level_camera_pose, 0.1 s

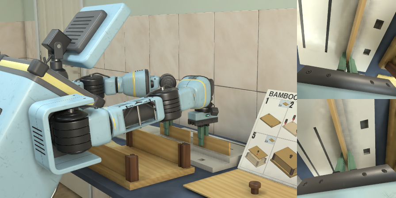R 198 446 1604, 0 100 -1, -82 -1 -57, 8. L 74 447 1781, 0 100 0, -82 0 -57, 5. Base. Camera 503, 0 17 99, 100 2 0
R549612651500600499418499443008 L518612695500600500418500443005 B500500500

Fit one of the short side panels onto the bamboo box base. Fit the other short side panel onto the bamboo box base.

R549612651500600499418499443000 L518612695500600500418500443000
